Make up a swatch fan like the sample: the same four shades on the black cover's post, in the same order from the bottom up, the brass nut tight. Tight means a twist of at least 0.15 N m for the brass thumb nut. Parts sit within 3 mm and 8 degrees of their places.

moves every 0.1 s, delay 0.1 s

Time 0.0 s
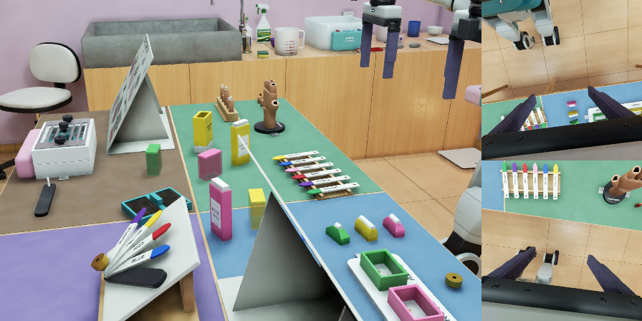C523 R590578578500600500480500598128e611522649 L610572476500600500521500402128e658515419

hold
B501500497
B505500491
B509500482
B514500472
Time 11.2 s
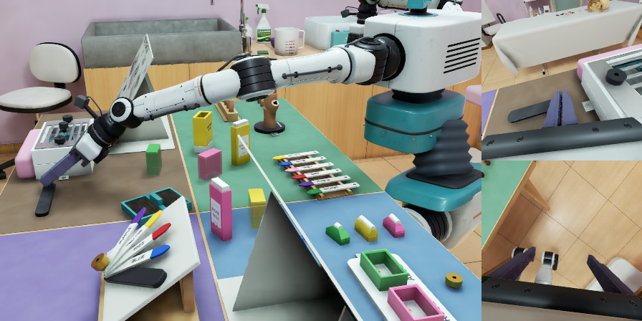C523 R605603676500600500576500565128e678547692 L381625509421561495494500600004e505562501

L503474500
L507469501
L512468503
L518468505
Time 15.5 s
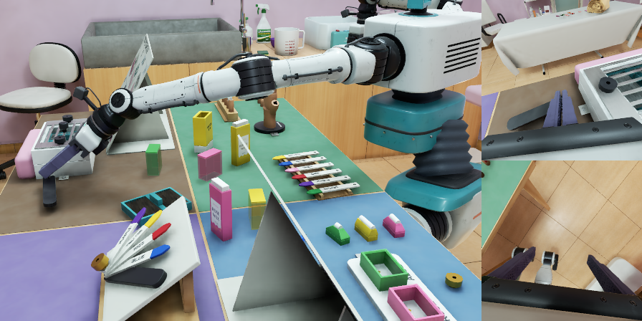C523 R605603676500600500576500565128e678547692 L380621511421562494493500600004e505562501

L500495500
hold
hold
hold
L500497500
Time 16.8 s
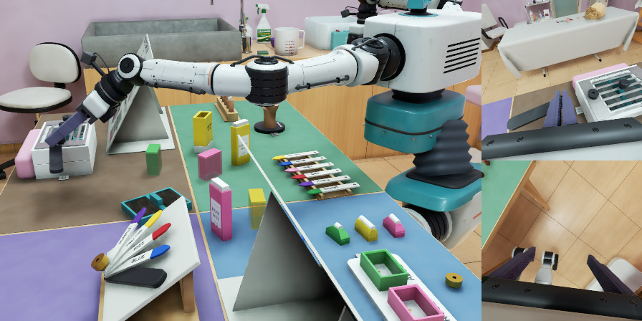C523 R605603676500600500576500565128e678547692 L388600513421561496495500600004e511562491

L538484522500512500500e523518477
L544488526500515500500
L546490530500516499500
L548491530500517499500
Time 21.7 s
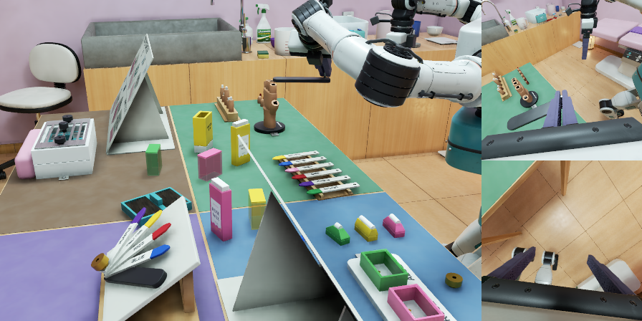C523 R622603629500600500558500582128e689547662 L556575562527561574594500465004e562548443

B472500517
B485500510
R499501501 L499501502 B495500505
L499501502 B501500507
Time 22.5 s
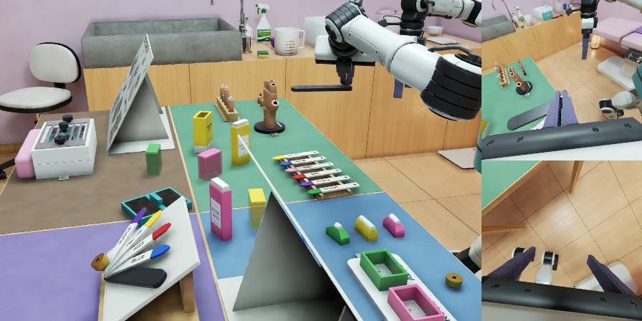C523 R623603617500600500550500587128e686547656 L564575545520561576597500474004e581548426

B501500551
L500500499 B502500558
B503500564
R499500500 B503500570
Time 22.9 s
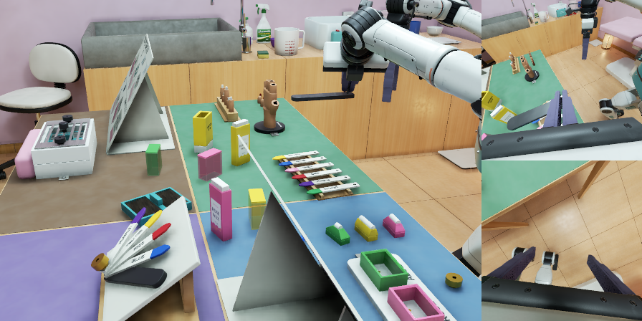C523 R609603607500600500536500593128e665547656 L561575527508561579599500489004e596548413

B503501574
L500499499 B503501577
B503500579
B503500581
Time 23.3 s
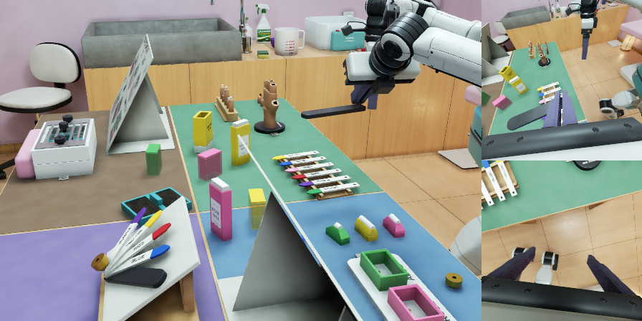C523 R590603590500600500514500599128e635547650 L562575501491561578599500512004e622548397

R500500500 B503500581
B503500579
B503500577
B503500574
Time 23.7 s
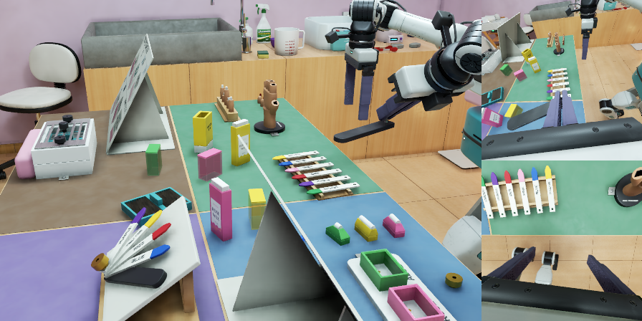C523 R575603567500600500490500599128e604547635 L569575473472561574593500536004e653548387

B503500569
B503500564
B503501558
L500500501 B502500551
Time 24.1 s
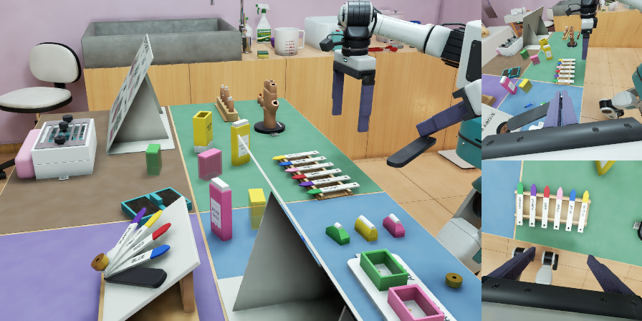C523 R567603544500600500469500595128e580547617 L581575451457561566584500555004e681548385

B502500542
R500500501 B502500534
R500500501 B501500525
R500500501 B500500516
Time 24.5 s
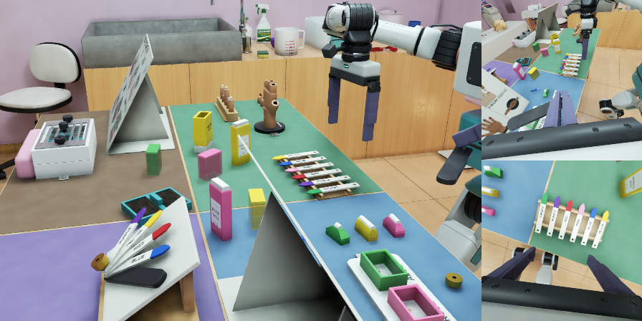C523 R565603529500600500456500590128e567547603 L591575439448561560576500565004e698548387

L499500501 B500500507
R500500501 L499500501
hold
hold
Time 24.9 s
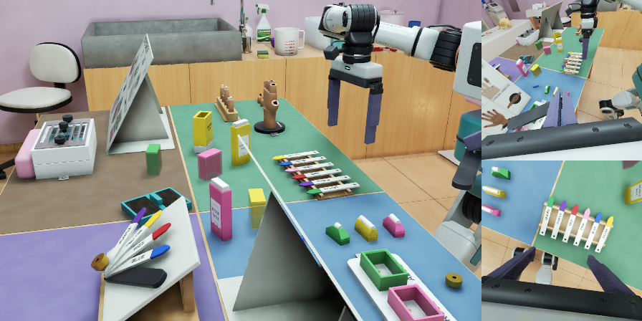C523 R564603526500600500454500589128e565547600 L593575437447561558574500568004e702548388

hold
L499502504500502500500
L497506511500506500500
L492514525500514500500
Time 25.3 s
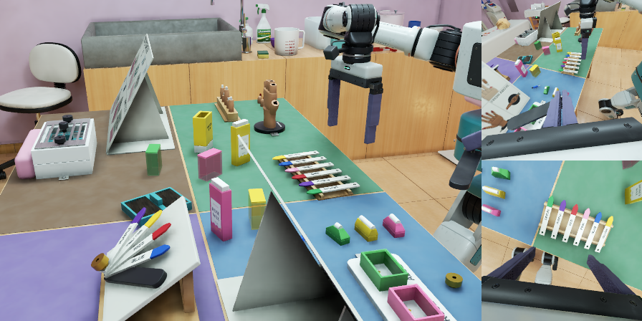C523 R564603526500600500454500589128e565547600 L593575438448561560575500566004e701548388

R499500500500500500460 L488522538500521500500
R496502502500501500460 L486527547500526500500
R491504505500502500460 L485529550500528501500e436501507
R480509512500503500500 L485530550500528501500
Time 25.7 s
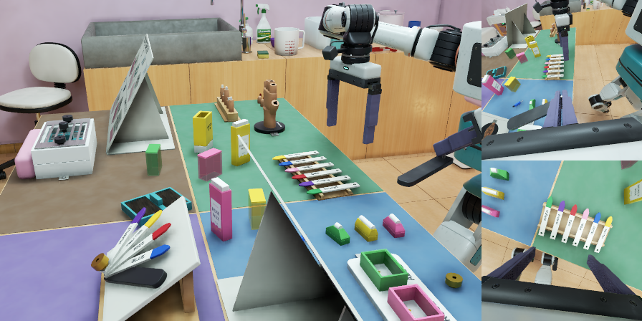C523 R563603527500600500455500589128e565547601 L588585455471562573593499537004e684547387

R469515518500505500500 L485530550500528500500
R460519523500507500460 L486531549500529500500
R457521525500508500460 L487533546500527501500
R463523522500507501460 L489537538500522501500e447517537
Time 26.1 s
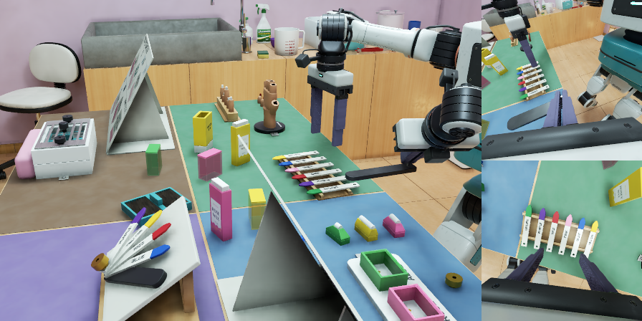C523 R549610535501600500462500593088e567552606 L581599477506561579600499493004e652552397

R472524516500505501460 L492540527499516501500e461520532
R483524509500503501461 L495541514499508501500e478522519
R493523503 L498540505e492519508
R499516500 L500533500500500501500
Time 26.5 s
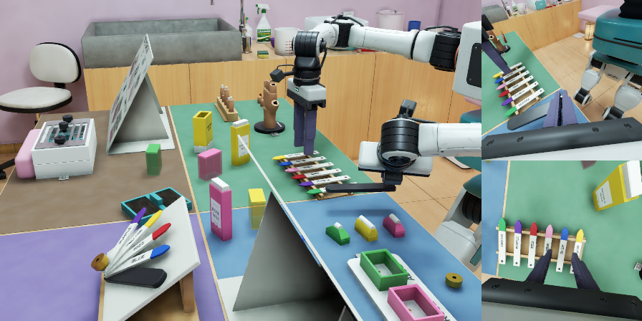C523 R538621541501600500469500595048e569556609 L578616487521561576596500473004e634561410

R500509500 L500524499
L500514499
L500507500
hold
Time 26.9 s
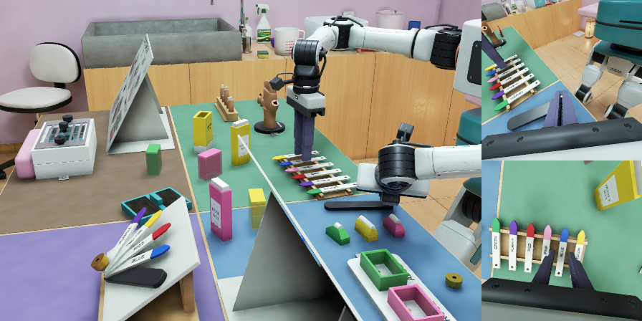C523 R538624541500600500469500595034e569557610 L579625487521561576596500473004e634567411

R500500500 L500501500
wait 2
R500503500 L500501500500500500536
R500507500
R500509500
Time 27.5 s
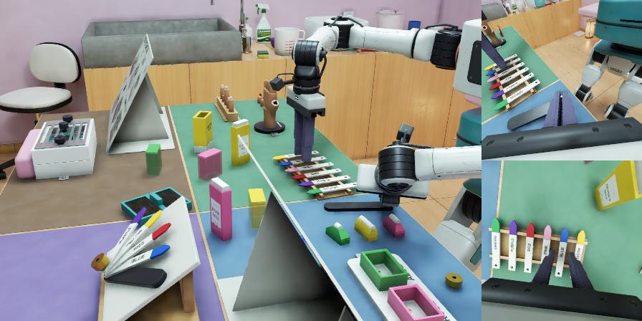C523 R538625541500600500469500595034e569557610 L579626487521561576596500473004e634567411

R500508500500500500466
hold
R500501500
hold
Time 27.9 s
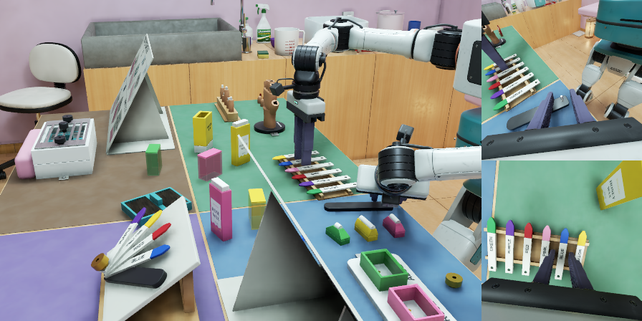C523 R538628541500600500469500595022e569558610 L579626487521561576596500473040e634567411

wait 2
L500499500
L500497499
L499493497500500500506
L498483494
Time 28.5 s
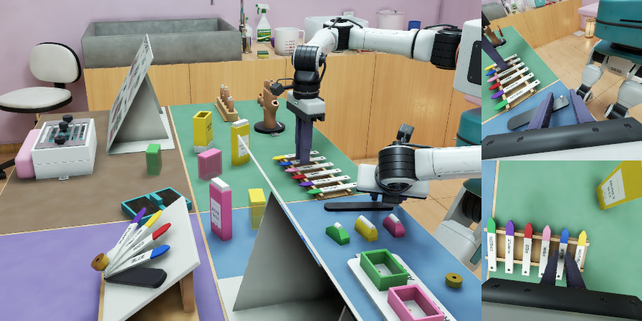C523 R538628541500600500469500595017e569558610 L579625487521561576596500473040e634567411

L498475491
L498474488498497500500
L498477484496494500500
L499486476493487501500
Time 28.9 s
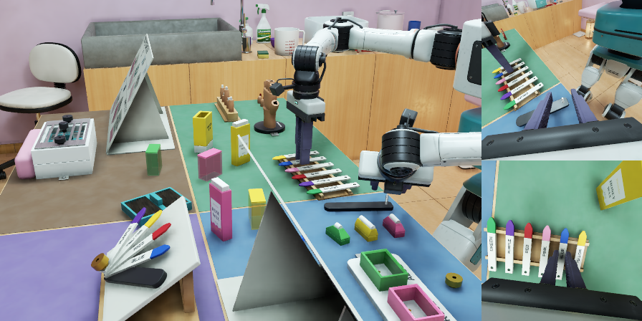C523 R538628541500600500469500595017e569558610 L578616483519562576597500475046e635562409

L500495469489479502500
L502500464486475501500e539469474
L502501461485473499500
L503501460484471497500
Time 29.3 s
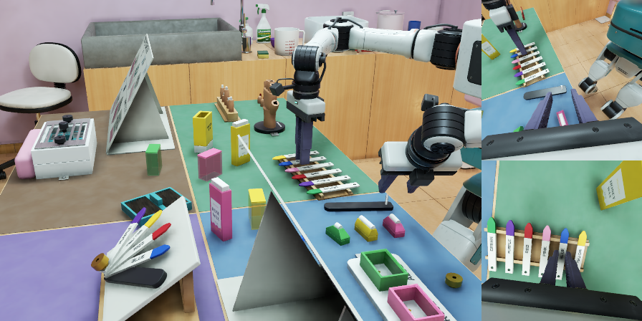C523 R538628541500600500469500595017e569558610 L578613470498574567600500503046e649552399

L504502459484471495500
L505501458485472494500
L506501458486472492500
L507501458486471490500
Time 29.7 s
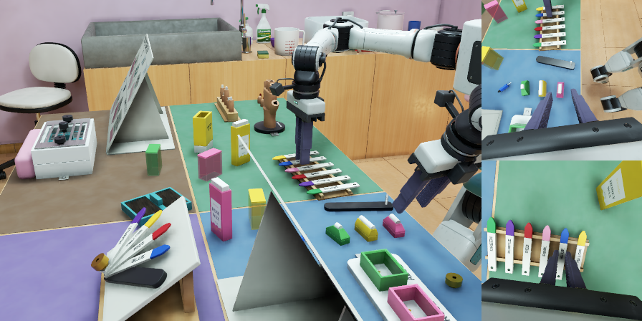C523 R538628541500600500469500595017e569558610 L579613452478588543589500545046e662538395

L508501458487471489500
L509500458489471488500
L510500459490471487500e494493506
L511501461491472486500e491501503
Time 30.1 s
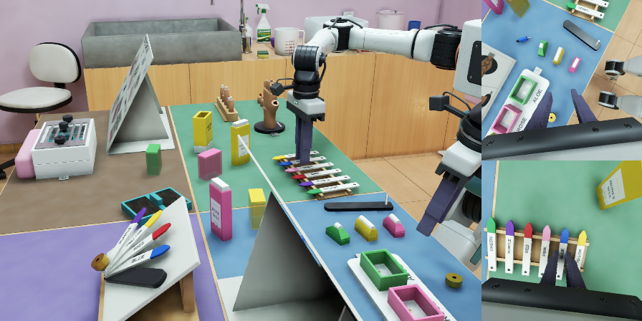C523 R538628541500600500469500595017e569558610 L583614434480597516562499579046e664528398

L511503465493474486500e488501505
L508509473495480489500e488506503
L506516482497487492500e490513499
L503521491499493496500
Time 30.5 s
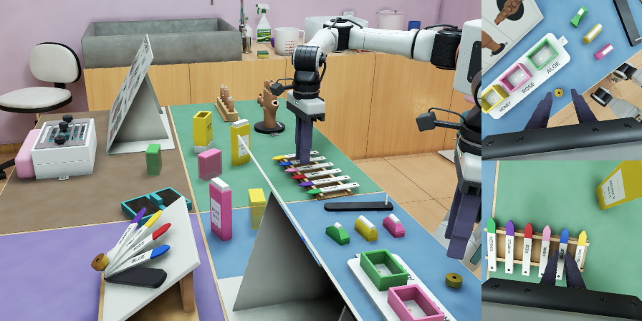C523 R538628541500600500469500595017e569558610 L587615419496600501528500596046e660529399

L501521497
L500516500
L500509500
hold
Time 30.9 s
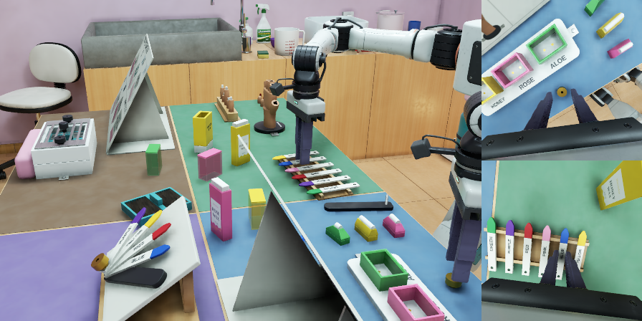C523 R538628541500600500469500595017e569558610 L588624417500600500522500598046e658534399

hold
hold
R500495500 L500502500
R500487499 L500505500
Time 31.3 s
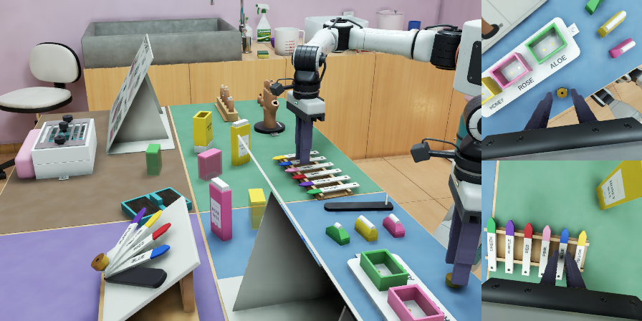C523 R538628541500600500469500595017e569558610 L588624417500600500522500598046e658534398

R501476496 L500510501
R504469491500501499500 L500513501
R508475478500502499500 L500512500
R512486464500503500500 L500507500500500500460
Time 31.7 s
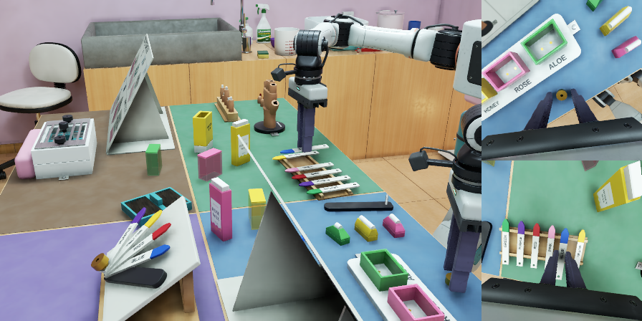C523 R539617538500600500470500595017e568555608 L588629417500600500522500598046e657536398

R516495454501504500500e485491465 L500503500500500500460
R518498450500504500500 L500501500500500500460
R519500448499504500500 L500500500500500500460
R519501448499504500500 L500500500500500500475
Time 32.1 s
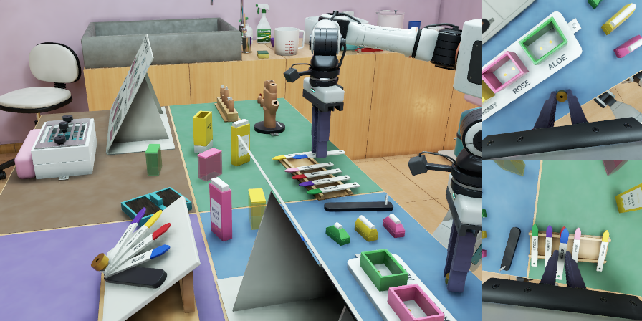C523 R546615518500600501475499597017e562552593 L588630417500600500522500598025e656537398

R519501448500504500500
R518500448499505500500
R517501449499505500500
R516504454499504500500e502498457
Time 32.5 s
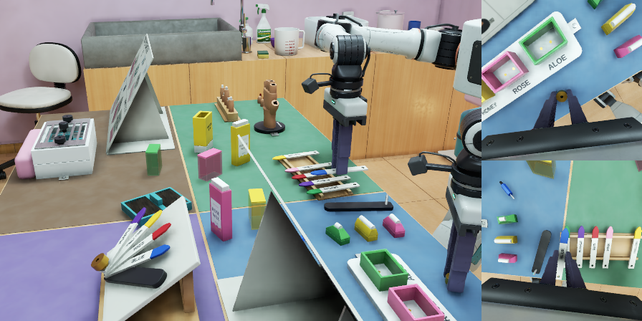C523 R554615495500600501482499598017e558551572 L588630417500600500522500598025e656537398

R513510465e503501468
R508514478499501501500e502505482
R503513490e501505492
R500508497
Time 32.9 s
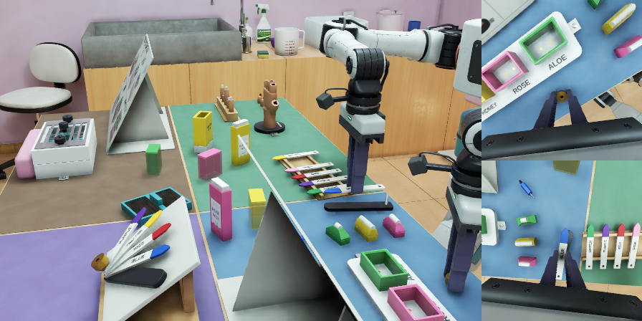C523 R559620482500600501485500599017e559552557 L588630417500600500522500598025e656537398

R500503500
R500501501
hold
hold
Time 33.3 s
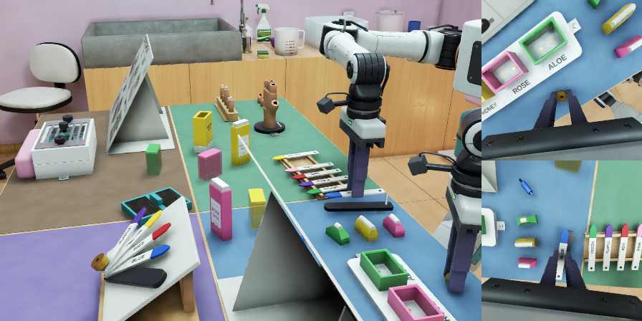C523 R559621482500600500485500599017e559553557 L588630417500600500522500598025e656537398

R503501500500501500500
R507501501
R510501501
R510501501
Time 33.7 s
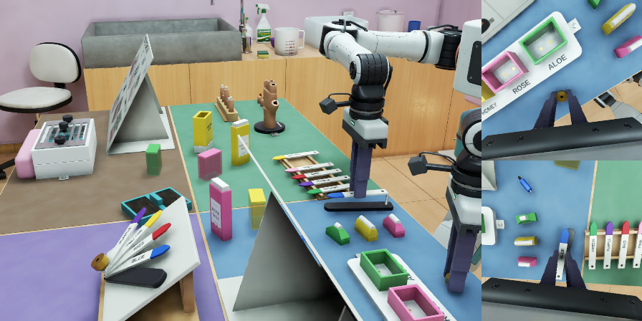C523 R561621482500600500486500599017e559553557 L588630417500600500522500598025e656537398

R507502501
R503504501
R500506500
R500507500
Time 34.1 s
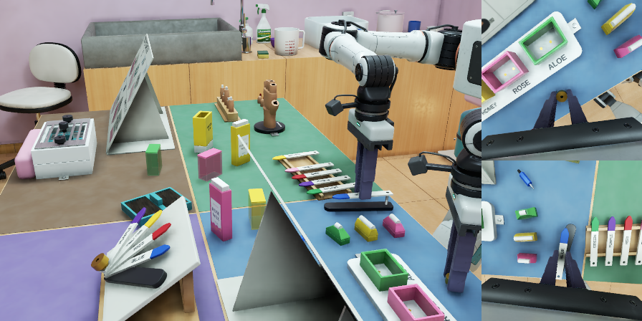C523 R564623482500600500486500599017e559553557 L588630417500600500522500598025e656537398

R500510500
R500512500
R500511500
R500508500
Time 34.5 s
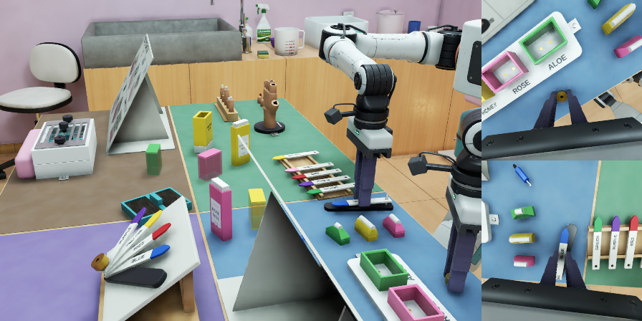C523 R564627482500600500486500599017e559555557 L588630417500600500522500598025e656537398

R500504500
hold
hold
R500500500500500500517 L500494500
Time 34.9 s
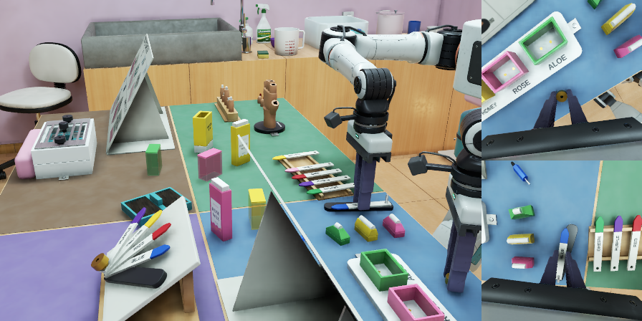C523 R564629482500600500486500599017e559556557 L588630417500600500522500598025e656537398

L500487500500499500500
L500477500500494500500
L500473500500487500500
L499479501500476499500
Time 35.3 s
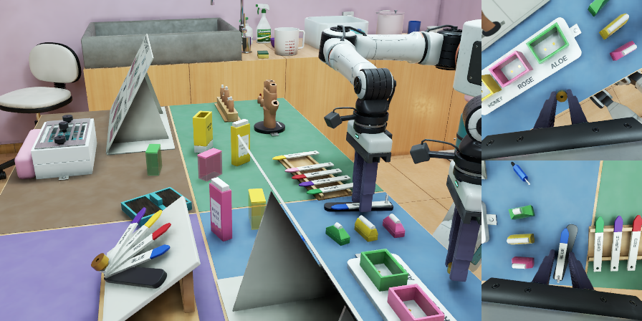C523 R564629482500600500486500599034e559556557 L588623417500600500516500599025e657535398

L498488502500466499500
R500494500 L498493502500461500500e499498501
R500486501 L498494502500460500500
R499474503 L499494502500460500500
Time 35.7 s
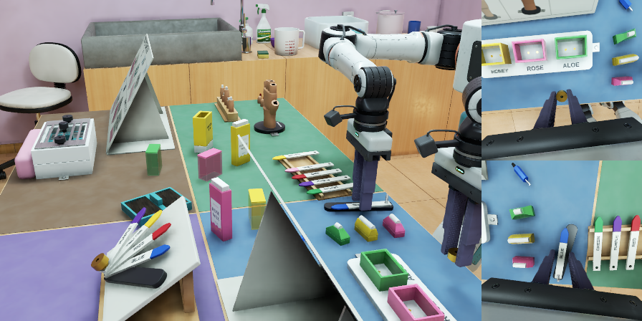C523 R564627482500600500486500599034e559556557 L587618418500600500465500594025e658531400

R495467509500499500500 L498494502500459500500
R489474522500497500500 L498494503500459500500e499499501
R483486535500495500500 L498494502500459500500e499499501
R478495545500494499500 L498494502500459500500
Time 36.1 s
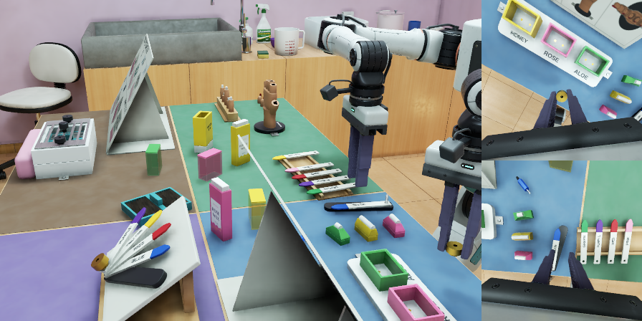C523 R560616489499600500483500599034e559550562 L586615418500600500417500556025e657530401

R475498551501493499500 L498493502500459500500
R475501552501493500500 L499494502500459499500e498500501
R477503549500494500500 L499494502500460499500e498501501
R481508539501495500500 L498495501500463500500
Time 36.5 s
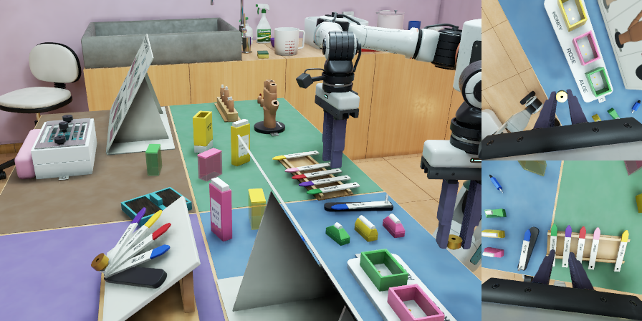C523 R550615511500600499473501596034e559552583 L586613419500600500400500498025e657528402

R486514528501496500500 L498495502500467500500
R493520514 L499496501500477500500
R498522505 L500498500500488500500
R499516501 L500500500500495500500
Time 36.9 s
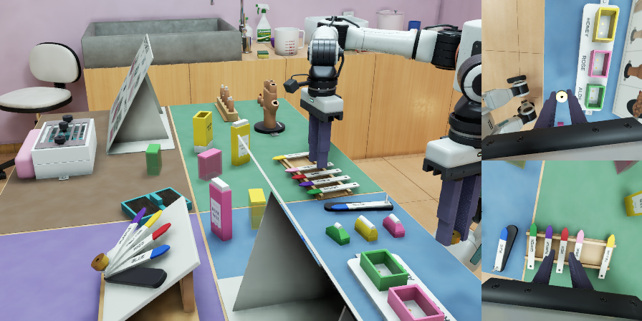C523 R545622521500600500469500595034e562555594 L585611420500600500410500457025e656526403

R500509500
R500504500
hold
hold
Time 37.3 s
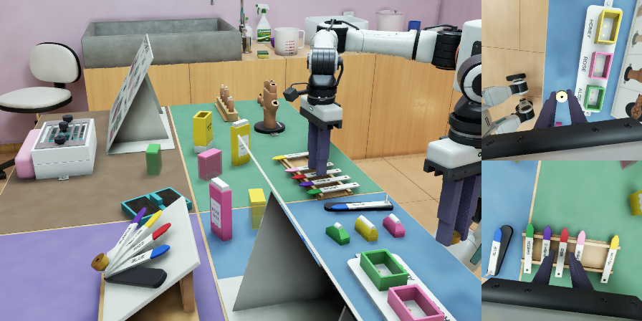C523 R545626521500600500469500595034e562557594 L585611420500600500411500455025e656526403

hold
R500502500
R500504500
R500506500
R500505500e500498500
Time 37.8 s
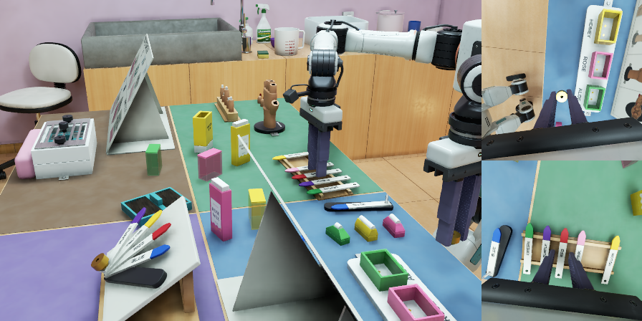C523 R545627521500600500469500595034e562558594 L585611420500600500411500455025e656526403

R500503500
hold
hold
R500500500500500500466
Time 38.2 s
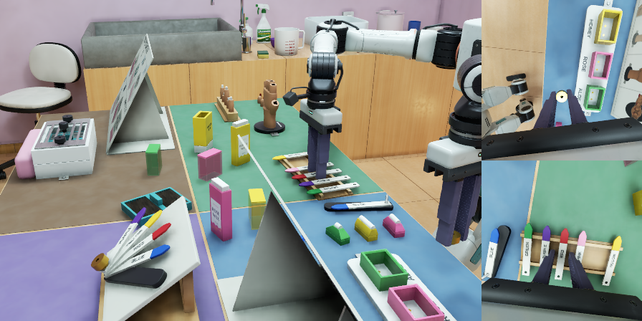C523 R545628521500600500469500595034e562557594 L585611420500600500411500455025e656526403

hold
hold
hold
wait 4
R500494500e500502500 Le501505501
